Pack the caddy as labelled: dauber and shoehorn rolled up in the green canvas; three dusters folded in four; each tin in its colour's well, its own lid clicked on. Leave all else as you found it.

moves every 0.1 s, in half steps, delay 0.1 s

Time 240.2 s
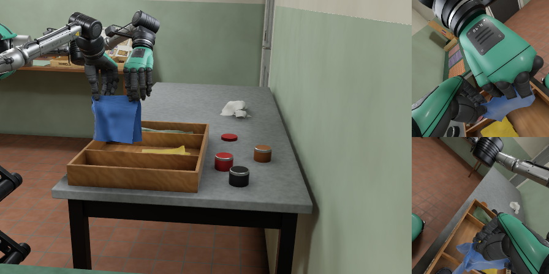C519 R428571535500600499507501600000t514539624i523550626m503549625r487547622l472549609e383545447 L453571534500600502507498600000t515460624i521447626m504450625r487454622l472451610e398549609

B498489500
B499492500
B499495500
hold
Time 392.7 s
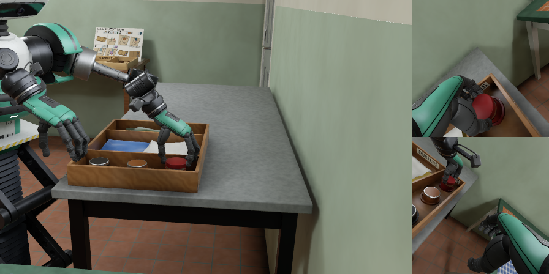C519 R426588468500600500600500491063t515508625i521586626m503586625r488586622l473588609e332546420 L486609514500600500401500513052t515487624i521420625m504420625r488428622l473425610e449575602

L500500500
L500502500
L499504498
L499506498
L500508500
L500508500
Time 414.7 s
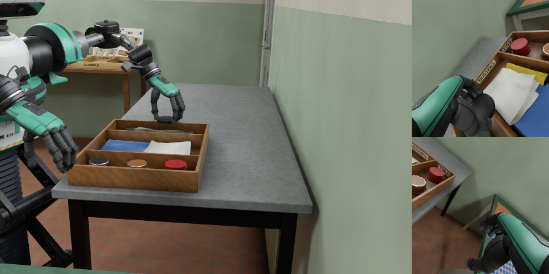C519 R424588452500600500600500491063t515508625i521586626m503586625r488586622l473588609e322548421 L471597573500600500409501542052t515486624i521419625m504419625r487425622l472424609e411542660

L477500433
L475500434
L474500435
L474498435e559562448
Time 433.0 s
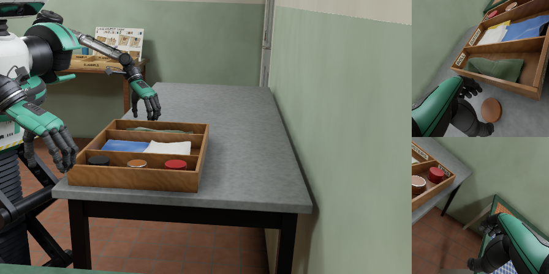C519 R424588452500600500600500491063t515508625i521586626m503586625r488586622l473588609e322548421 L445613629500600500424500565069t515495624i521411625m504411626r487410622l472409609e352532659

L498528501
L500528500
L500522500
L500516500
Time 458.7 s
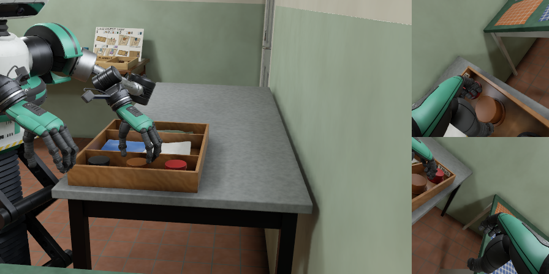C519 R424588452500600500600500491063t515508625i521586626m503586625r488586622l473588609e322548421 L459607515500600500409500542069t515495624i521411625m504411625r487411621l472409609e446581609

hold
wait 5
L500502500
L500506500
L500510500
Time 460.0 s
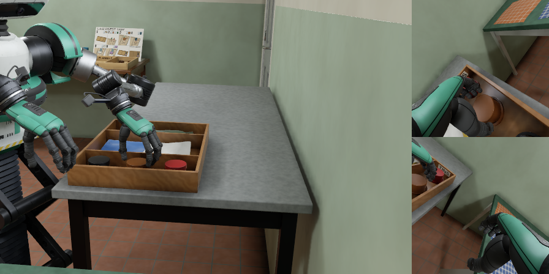C519 R424588452500600500600500491063t515508625i521586626m503586625r488586622l473588609e322548421 L459610515500600500409500542068t515495624i521412625m504411625r487411621l472409609e445582610

L500508500
hold
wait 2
Lt500494500i500506500m500506500r500506500l500505500
Lt500488500i500511500m500511500r500511500l500511500
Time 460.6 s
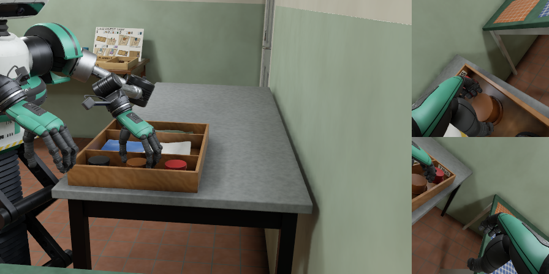C519 R424588452500600500600500491063t515508625i521586626m503586625r488586622l473588609e322548421 L459611515500600500409500542066t515494624i521413625m504412625r487412621l473411609e445582610

Lt500488500i500511500m500512500r500512500l500511500
Lt500496500i500501500m500500499r500505500l500503500
Lt501484498i500505499m500500499
Lt502472495i499512499m500504499
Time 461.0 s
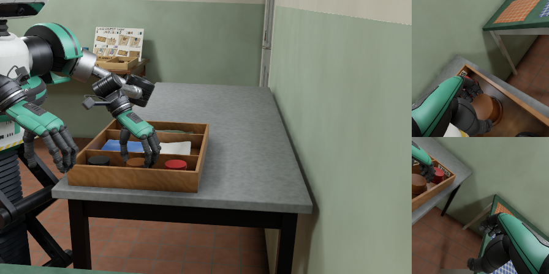C519 R424588452500600500600500491063t515508625i521586626m503586625r488586622l473588609e322548421 L459611515500600500409500542055t515488624i521419626m504418625r487422621l473420609e445582610

Lt502468493i499516498m500508499r500499500
Lt502468492i499520497m501512498l500501500
Li499521496m501513497r500503500l500504500
hold
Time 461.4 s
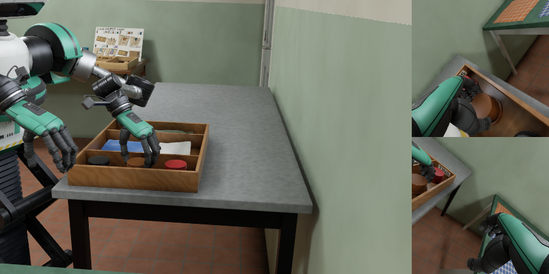C519 R424588452500600500600500491063t515508625i521586626m503586625r488586622l473588609e322548421 L458611515499600500409499542051t515484624i521419625m504417625r487422621l473419609e445582610

Lm501512498
hold
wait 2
L500496500
hold
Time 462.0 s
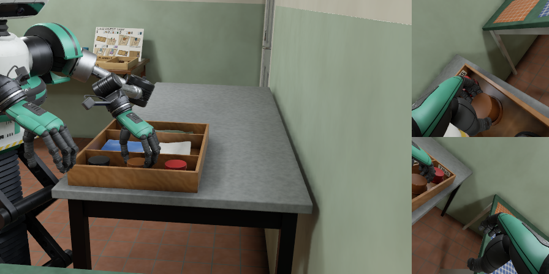C519 R424588452500600500600500491063t515508625i521586626m503586625r488586622l473588609e322548421 L459611515499600500409499542051t515485624i521419625m504418625r487424622l473422609e445582610

L500494500
L500494500
L500494500
L500494500
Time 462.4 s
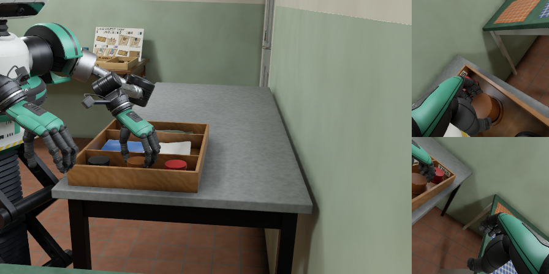C519 R424588452500600500600500491063t515508625i521586626m503586625r488586622l473588609e322548421 L459610515499600500409500542051t515485624i521419625m504418625r487424622l473422609e445582610

hold
hold
hold
Li500519497
hold
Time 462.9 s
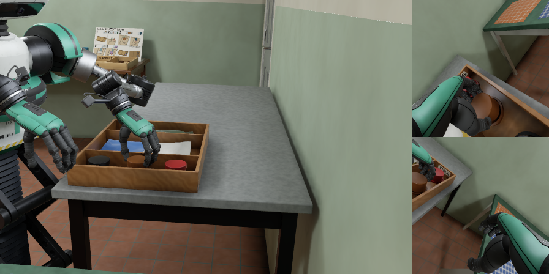C519 R424588452500600500600500491063t515508625i521586626m503586625r488586622l473588609e322548421 L459610515500600500409500542051t515485624i521419625m504418625r487424622l473422609e445582610

hold
L500502500
L500504500
L500504500
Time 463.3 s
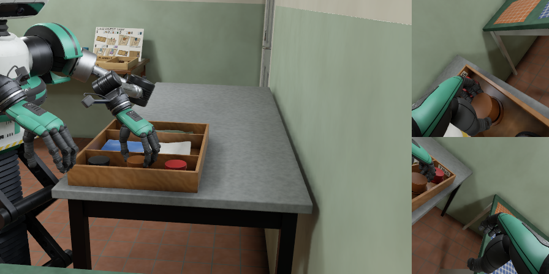C519 R424588452500600500600500491063t515508625i521586626m503586625r488586622l473588609e322548421 L458610515500600500409500542051t515485624i522419625m504418625r487424622l473422609e445582610

L501506502
L501504502t502470493m500511498
L500504500
hold
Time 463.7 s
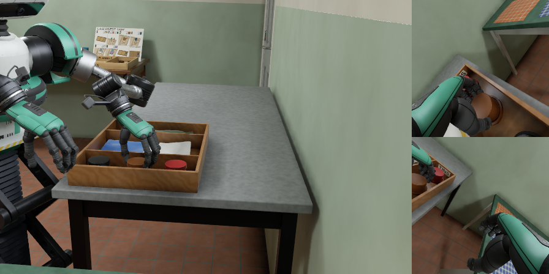C519 R424588452500600500600500491063t515508625i521586626m503586625r488586622l473588609e322548421 L458611515500600500409500542051t515485624i522419625m504418625r487424622l473422609e444582610

hold
hold
Lt501485498i499509499m500505499
Lt500499500i500500501m500501500
Lt500501500i500499500m500499500r500499500l500499500
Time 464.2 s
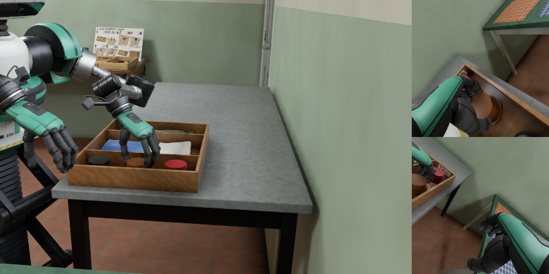C519 R424588452500600500600500491063t515508625i521586626m503586625r488586622l473588609e322548421 L458611515500600500409500542053t515486624i522419625m504418625r487425622l473422609e444582610

Lt500501500i500498500m500498500r500498500l500498500
Lt500501500m500498500r500497500l500497500
Lt500501500i500497500m500497500r500496500l500496500
Lt500509500i500492500m500492500r500489500l500489500
Lt500510500i499493500r500489500l500490499
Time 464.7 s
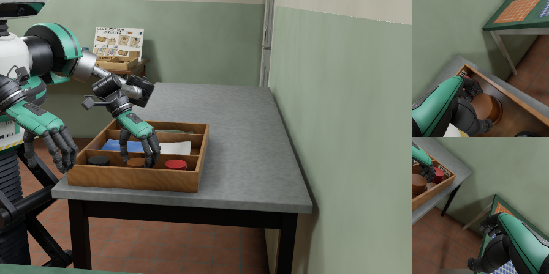C519 R424588452500600500600500491063t515508625i521586626m503586625r488586622l473588609e322548421 L459611515500600500409500542062t515490625i522414626m504413626r487419622l473415610e444582610

Lt500507500i499497500m500497500
Lt500501500l500498499
hold
Lr500499500l499496499
hold
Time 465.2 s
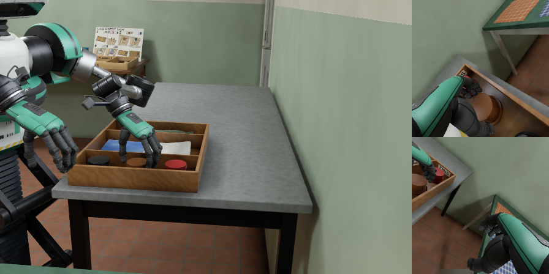C519 R424588452500600500600500491063t515508625i521586626m503586625r488586622l473588609e322548421 L459611515500600500409500542071t515496625i521411626m504410626r487411622l473412609e444582610

hold
hold
hold
L500488500
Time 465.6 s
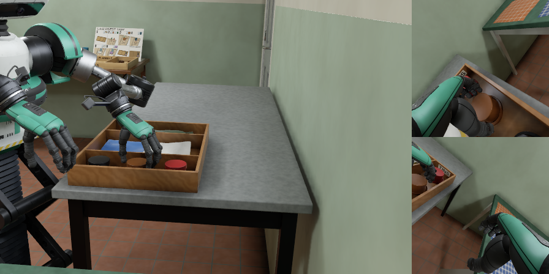C519 R424588452500600500600500491063t515508625i521586626m503586625r488586622l473588609e322548421 L459611515500600500409500542071t515496625i521411626m504410626r487410622l473409608e444582610

L498476501
L498460501
L500452503
L502446506e513474494
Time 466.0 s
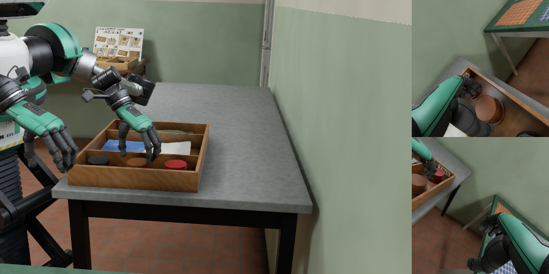C519 R424588452500600500600500491063t515508625i521586626m503586625r488586622l473588609e322548421 L458604516500600500409500542071t515496625i521411626m504410626r487410622l473409608e446580609

L504446509
L506446513
L505450514
L505458511
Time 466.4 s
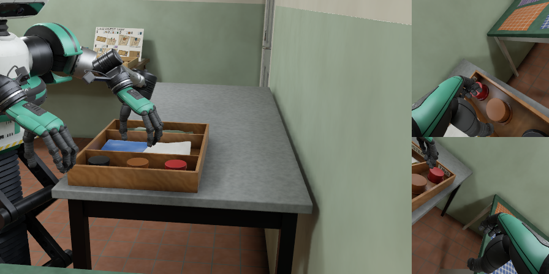C519 R424588452500600500600500491063t515508625i521586626m503586625r488586622l473588609e322548421 L460593518500600500409500542071t515496625i521411626m504410626r487410622l473409608e448575609

L503472508
L501484504
hold
hold
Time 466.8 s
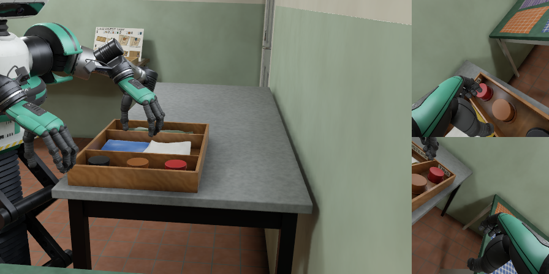C519 R424588452500600500600500491063t515508625i521586626m503586625r488586622l473588609e322548421 L460589519500600500409500542071t515496625i521411626m504410626r487410622l473409608e449574609

hold
L509498516t500506500i500493500m500494500r500493500l500494498
L518494536502500499500t500510500i500490500m500491500r500490500l500492497
L529490558
L535488573
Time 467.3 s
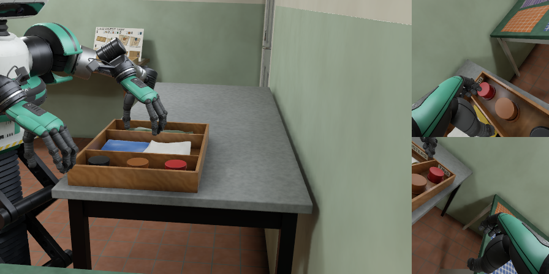C519 R424588452500600500600500491063t515508625i521586626m503586625r488586622l473588609e322548421 L464588526500600501409500542088t514505625i521402626m504402626r487401622l473402606e447573616

L535486581500502500500
L532488583e465470589
L528488585
L527488586
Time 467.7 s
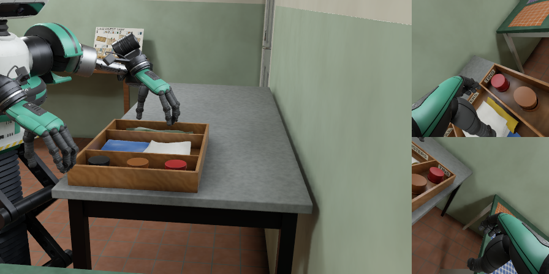C519 R424588452500600500600500491063t515508625i521586626m503586625r488586622l473588609e322548421 L470586541500600500410500543090t514506625i521401626m504401626r487400622l473401605e439567634

L523492584
L520494587
L518494588
L515494587
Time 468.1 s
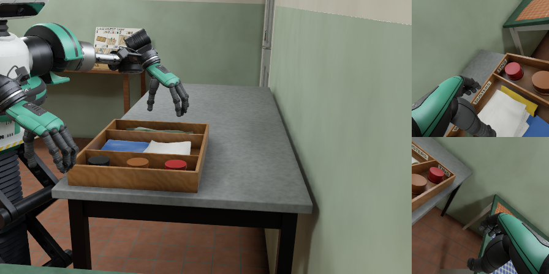C519 R424588452500600500600500491063t515508625i521586626m503586625r488586622l473588609e322548421 L475584560500600500410500543090t514506625i521401626m504401626r487400622l473401605e425556652

L514494588
L514494588
L514496588
L512496590e418436519
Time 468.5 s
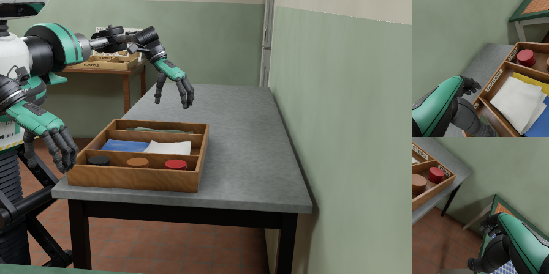C519 R424588452500600500600500491063t515508625i521586626m503586625r488586622l473588609e322548421 L478583579500600500410500543090t514506625i521401626m504401626r487400622l473401605e406537661

L510496591
L510498591500500497500
L507500590
L502498589
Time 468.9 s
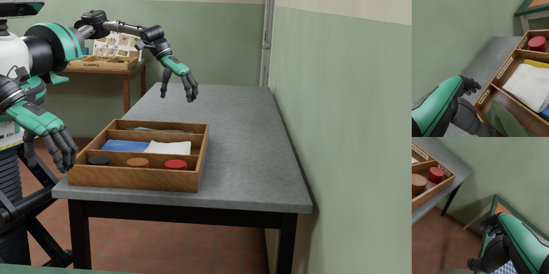C519 R424588452500600500600500491063t515508625i521586626m503586625r488586622l473588609e322548421 L480583598501600500410501543090t514506625i521401626m504401626r487400622l473401605e391528663

L499498589
L497498590
L496498591
L494500588
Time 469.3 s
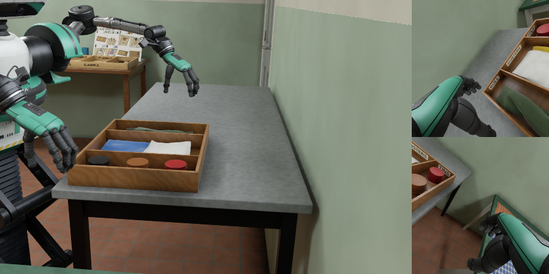C519 R424588452500600500600500491063t515508625i521586626m503586625r488586622l473588609e322548421 L480583618501600500410501543090t514506625i521401626m504401626r487400622l473401605e380527663

L491500570
L493500549
L497498527
hold
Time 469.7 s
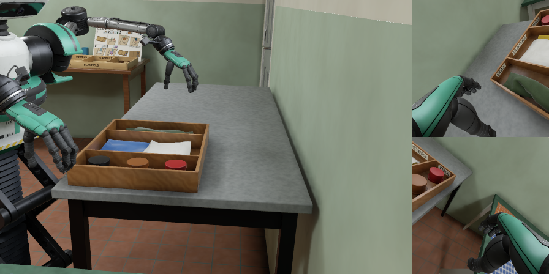C519 R424588452500600500600500491063t515508625i521586626m503586625r488586622l473588609e322548421 L479583631501600500410500543090t514506625i521401626m504401626r487400622l473401605e376528664

hold
hold
hold
hold
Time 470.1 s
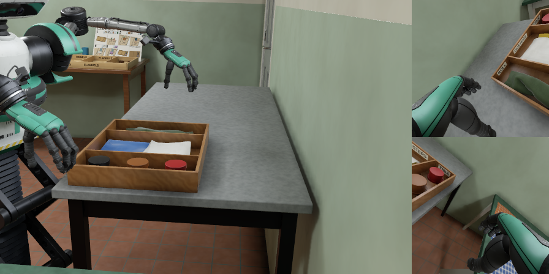C519 R424588452500600500600500491063t515508625i521586626m503586625r488586622l473588609e322548421 L479583632500600501410500543090t514506625i521401626m504401626r487400622l473401605e376528664

L500500500
hold
hold
hold
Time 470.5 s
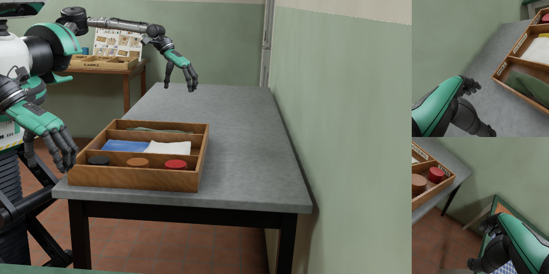C519 R424588452500600500600500491063t515508625i521586626m503586625r488586622l473588609e322548421 L479583632500600501410500543090t514506625i521401626m504401626r487400622l473401605e376528664

hold
hold
hold
hold
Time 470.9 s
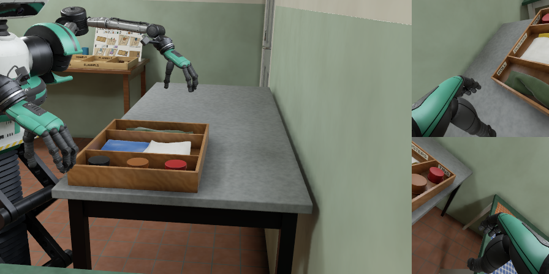C519 R424588452500600500600500491063t515508625i521586626m503586625r488586622l473588609e322548421 L479583632500600501410500543090t514506625i521401626m504401626r487400622l473401605e376528664

done
